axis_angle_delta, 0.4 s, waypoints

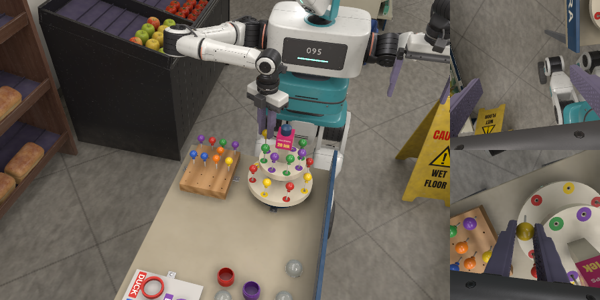R 360 -106 146, 2 4 -100, 50 86 5, 25. L 340 299 353, 0 0 -100, 0 -100 0, 128. Base. Camera 1386 25 1027, -71 -19 -68, -25 97 0

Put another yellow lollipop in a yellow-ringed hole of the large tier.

right position: -1.9 8.6 -0.9; rotation: 0.21 -0.12 0.97 5.3; gripper: 2.1
left position: 0.0 0.0 0.0; rotation: -0.98 -0.22 0.02 0.1
base: 0.0 0.0 0.0
